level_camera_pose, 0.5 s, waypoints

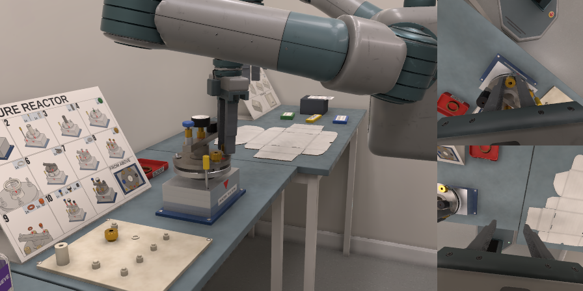R 88 145 1236, 0 100 0, 41 0 91, 70. L 13 274 983, -4 100 -1, 37 1 -93, 29. Base. Camera 414, 0 27 96, 100 2 0
R522536559500600500541500591070 L503568496496600499537501407029 B500500500

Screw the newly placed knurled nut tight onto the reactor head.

R522536559500600500542500591070 L504569496497600500464499407000
